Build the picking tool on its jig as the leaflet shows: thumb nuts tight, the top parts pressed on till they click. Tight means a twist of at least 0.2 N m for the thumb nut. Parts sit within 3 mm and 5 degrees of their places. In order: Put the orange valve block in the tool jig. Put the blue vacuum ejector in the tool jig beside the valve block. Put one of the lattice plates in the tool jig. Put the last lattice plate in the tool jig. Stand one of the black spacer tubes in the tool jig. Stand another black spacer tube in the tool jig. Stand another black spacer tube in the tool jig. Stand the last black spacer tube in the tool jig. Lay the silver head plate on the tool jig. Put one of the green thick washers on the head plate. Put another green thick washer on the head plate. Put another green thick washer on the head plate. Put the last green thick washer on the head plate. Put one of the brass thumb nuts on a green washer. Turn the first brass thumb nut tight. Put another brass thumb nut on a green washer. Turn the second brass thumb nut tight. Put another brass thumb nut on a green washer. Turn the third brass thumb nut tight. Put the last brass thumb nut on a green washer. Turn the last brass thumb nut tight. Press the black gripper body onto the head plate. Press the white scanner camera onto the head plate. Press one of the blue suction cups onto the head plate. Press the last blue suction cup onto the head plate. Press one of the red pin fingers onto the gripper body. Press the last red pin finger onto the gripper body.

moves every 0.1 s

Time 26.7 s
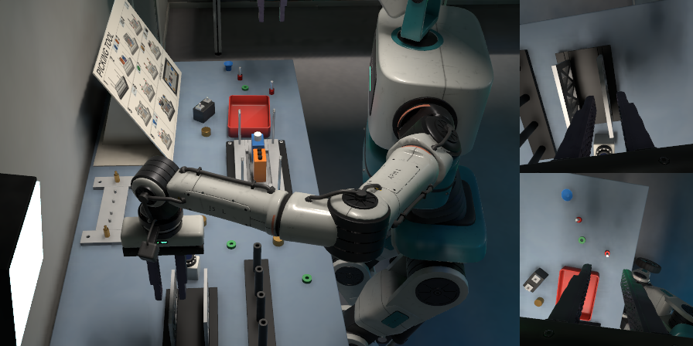C541 R513693624500600500600500507042e575655656 L468726422500600500400500494030e539656399

L501507500
hold
hold
L500500500500500500470
hold
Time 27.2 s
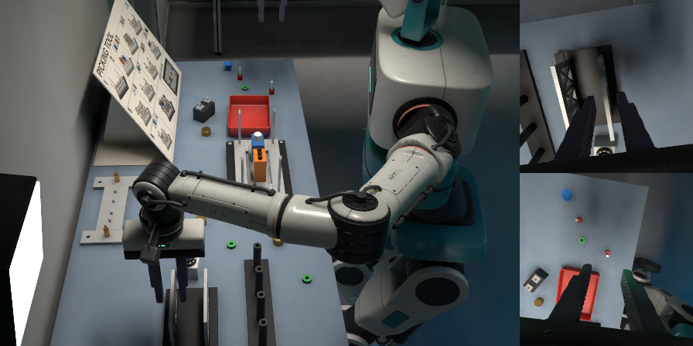C541 R513693624500600500600500507042e575655656 L468727422500600500400500494029e539657399

hold
hold
hold
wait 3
L500484503
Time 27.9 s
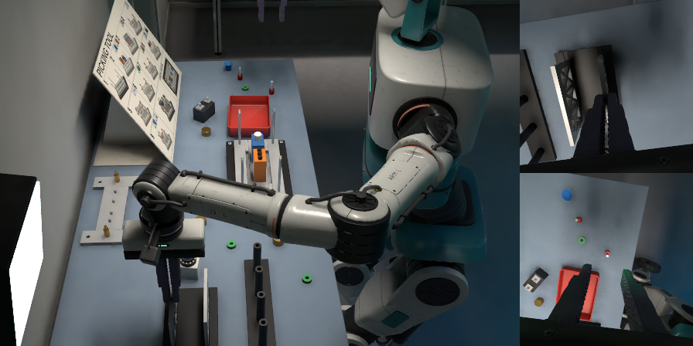C541 R513693624500600500600500507042e575655656 L468727422500600500400500494005e539657399

L502468508
L506462520
L510465532e498484506
L511468538e495483509
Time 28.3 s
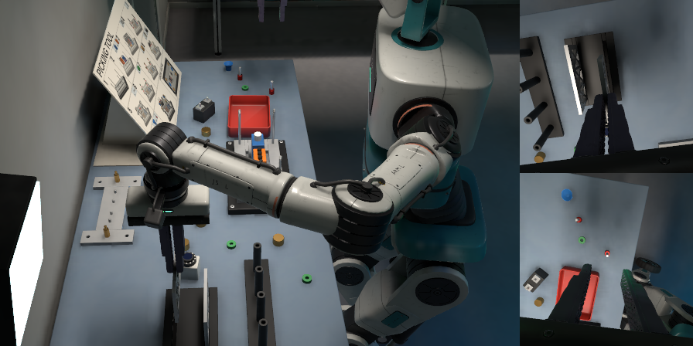C541 R513693624500600500600500507042e575655656 L470712430499600500400499494005e539652401

L512471540e494484510
L513473542e493485511
L514475543e492483513
L513477544e492482515
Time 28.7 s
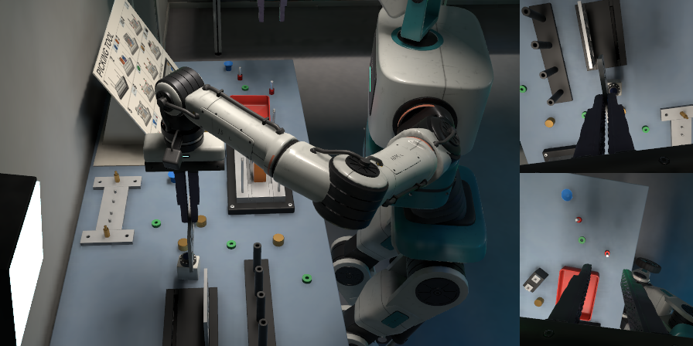C541 R513693624500600500600500507042e575655656 L476700449500600499400500494005e536645406

L513477544e491482517
L514479545e490483519
L514481545e490482521
L514482546e490482523
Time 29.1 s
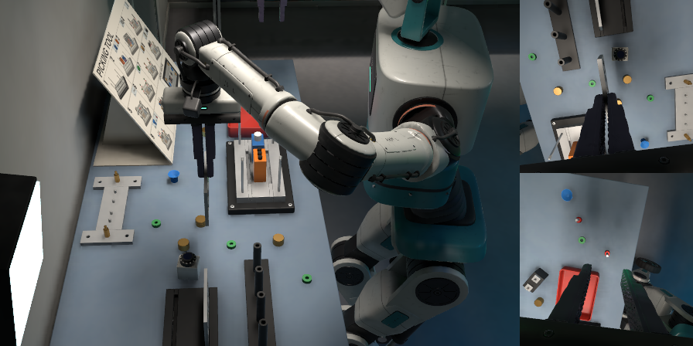C541 R513693624500600500600500507042e575655656 L482691469500600499400500494005e532636414

L514482547e491482526
L514485547e491483528
L514487547e491484529
L514489547e491484531
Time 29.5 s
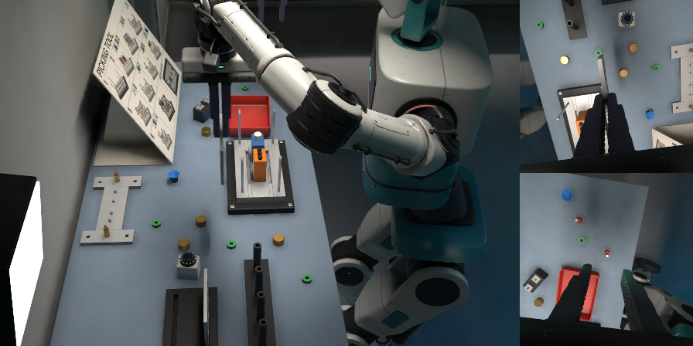C541 R513693624500600500600500507042e575655656 L488684490500600499400500494005e528629427

L514492548e492486533
L515497549e493488534
L515502549e493491535
L514510547e492495534
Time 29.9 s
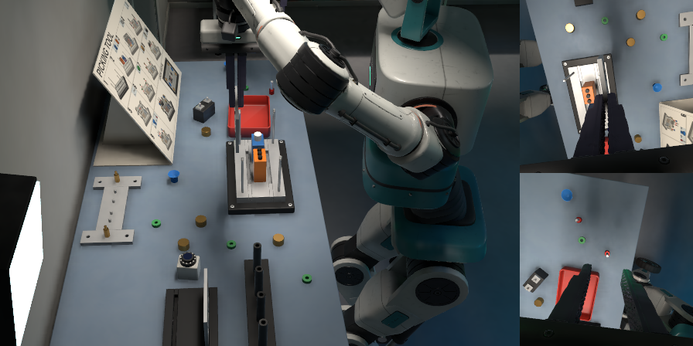C541 R513694624500600500600500507042e575655656 L494682509500600499400500494005e524623443

L513519543e492499531
L510531534e490505524
L507541523e489510516
L503547512e488514508
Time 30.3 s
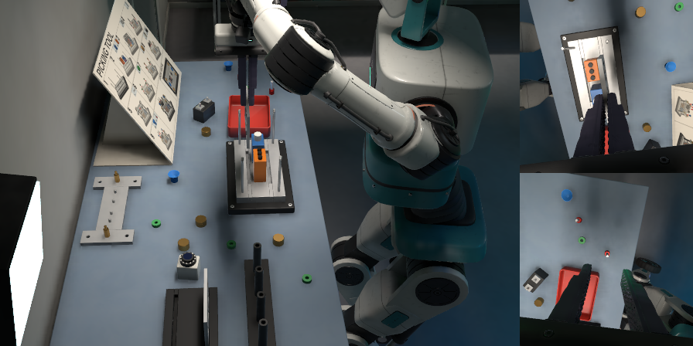C541 R513693624500600500600500507042e575655656 L499693526500600499400500494005e520625455

L501549504e488515503
L500542500e490514501
L500531499e493511501
L500516500
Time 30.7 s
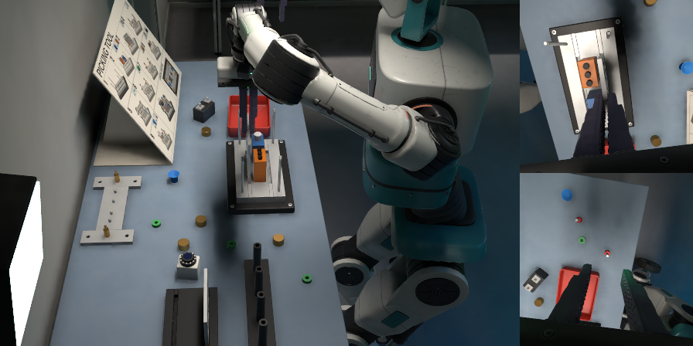C541 R513694624500600500600500507042e575655656 L500714528500600500400500494005e515631456

L500504500
hold
hold
hold
L500508500
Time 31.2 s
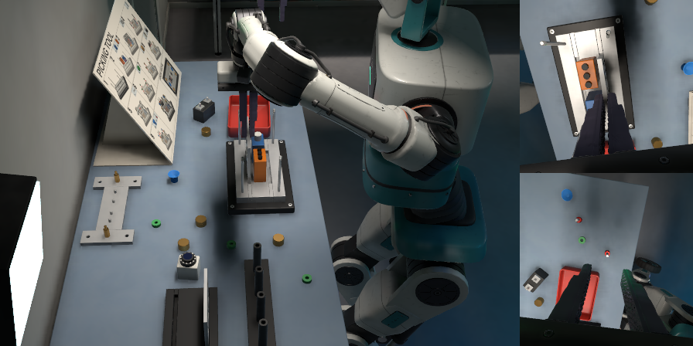C541 R513693624500600500600500507042e575655656 L500715528500600500400500494005e515631456

L501517499
L501518499
L500513500
L500507500
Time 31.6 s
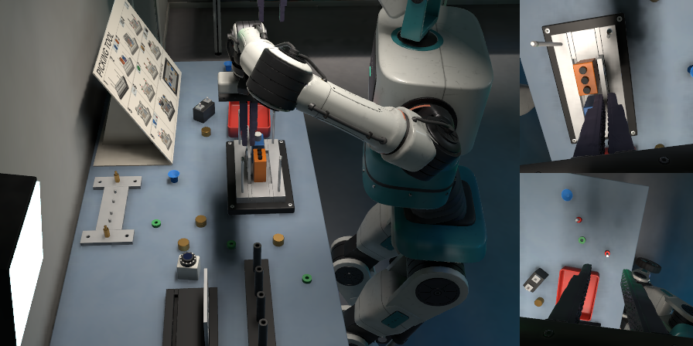C541 R513693624500600500600500507042e575655656 L500722528500600500400500494005e513634457

hold
hold
L500500500
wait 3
L500500500500500500510
L500500500500500500507
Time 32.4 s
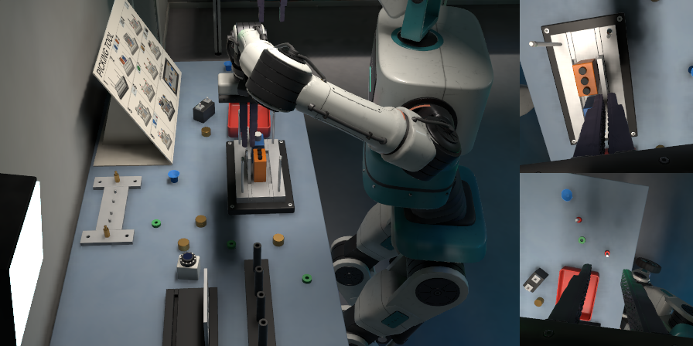C541 R513694624500600500600500507042e575655656 L500722528500600500400500494006e513634457

hold
hold
hold
hold
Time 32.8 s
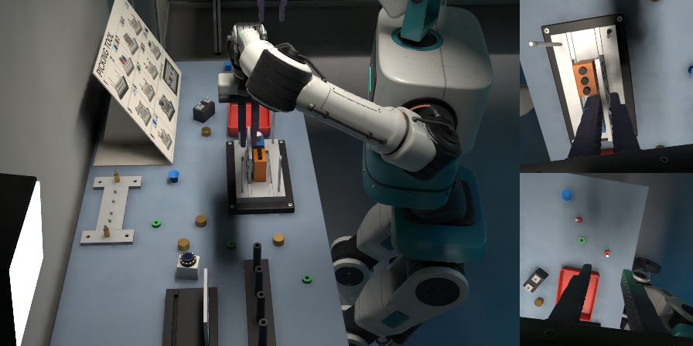C541 R513693624500600500600500507042e575655656 L500722528500600500400500494012e513634457

L500498500
L500492500
L500484497500500500518
L499474490
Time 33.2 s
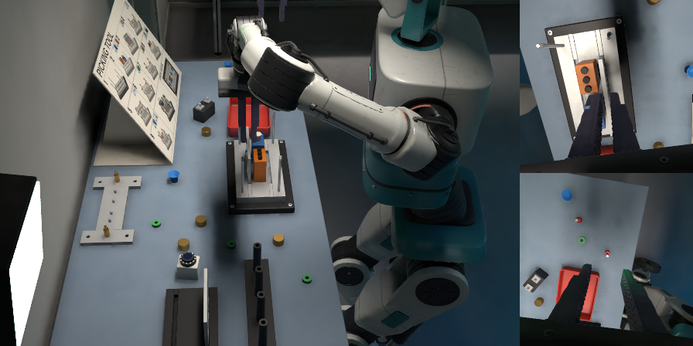C541 R513694624500600500600500507042e575655656 L500717527500600500400500494012e514633456

L496470479
L494474463e513492465
L492483452e515497456
L491491448e515504454
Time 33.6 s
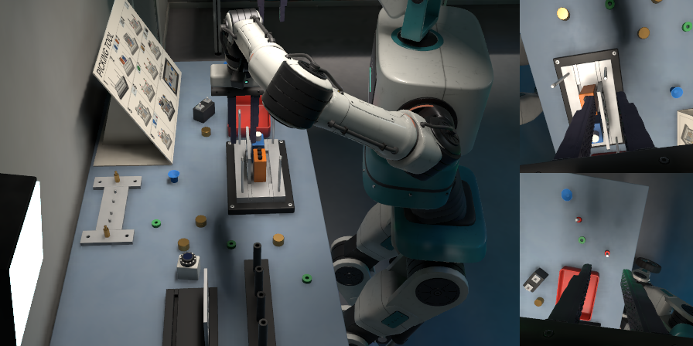C541 R513694624500600500600500507042e575655656 L497708512500600500400500494030e519630441

L490496447e516508455
L490499446e517511457
L491501446e518513459
L491503446e519516462
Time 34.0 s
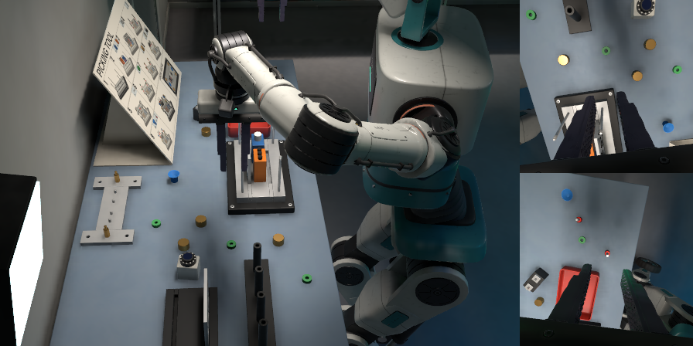C541 R513693624500600500600500507042e575655656 L493707485500600501400500494030e527635421

L491505447e521517465
L491506447e521519468
L490506447e521519471
L490508447e521519475
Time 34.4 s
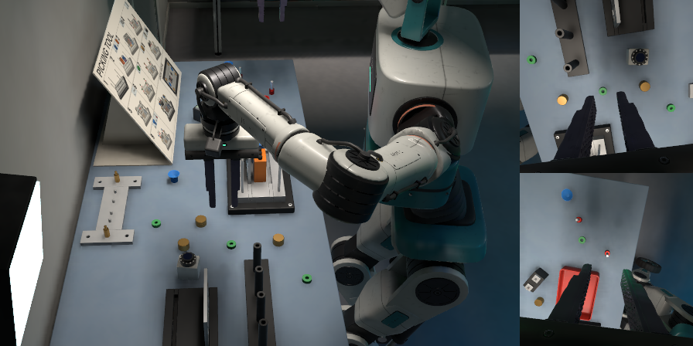C541 R513693624500600500600500507042e575655656 L489710462500600501400500494030e537644406

L491509447e520520478
L491510447e520520480
L490511447e518518484
L490512448e516517487
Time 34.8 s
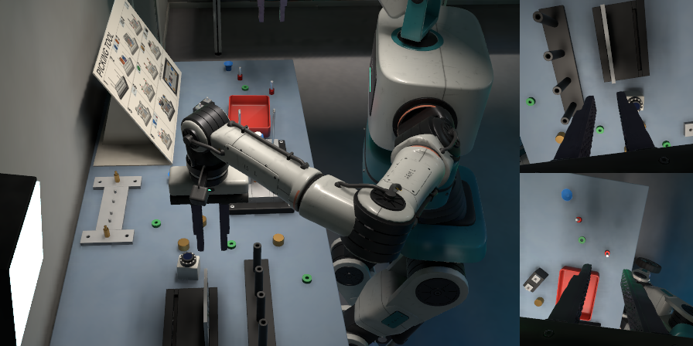C541 R513694624500600500600500507042e575655656 L485714438500600501400500494030e546653397

L491513452e514516489
L493513461e511512492
L495511473
L497506487
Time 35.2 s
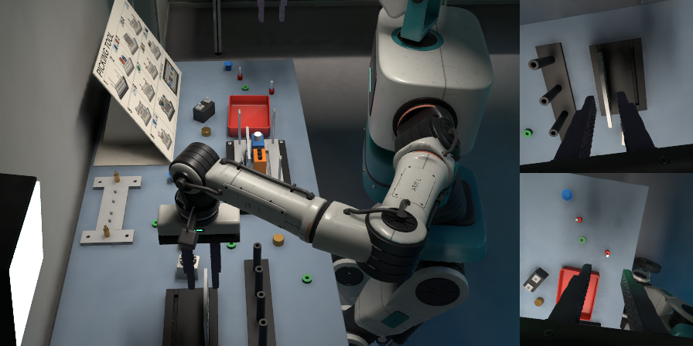C541 R513693624500600500600500507042e575655656 L482719423500600500400500494030e551659393

hold
hold
hold
hold
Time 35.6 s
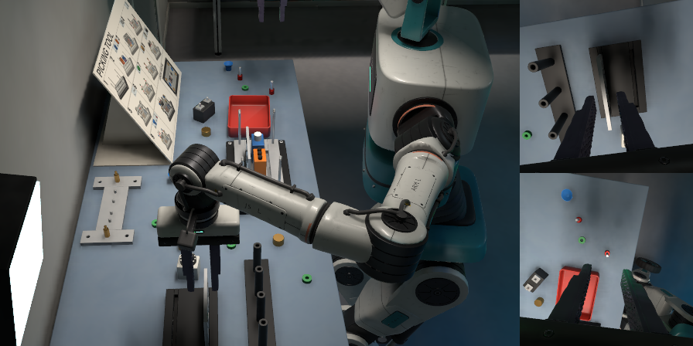C541 R513694624500600500600500507042e575655656 L482720422500600500400500494030e551659393

L501508500
L503516500
L502517500
L500513500
